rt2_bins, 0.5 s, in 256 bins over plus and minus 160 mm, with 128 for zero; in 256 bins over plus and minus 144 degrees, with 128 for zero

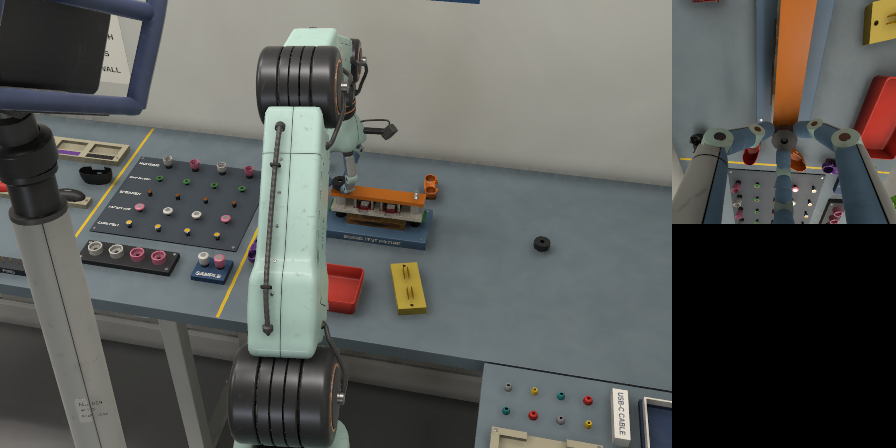R 543 -132 101, 0 0 -100, -72 70 0, 27, tips 0 -21 145, 18 10 145, -20 11 146. Base. Camera -628 -8 1002, 76 -7 -65, -11 -99 -2

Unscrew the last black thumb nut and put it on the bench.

0 128 128 128 128 128 100 186 128 126 130 132 132 130 125 130 129 128 128 128
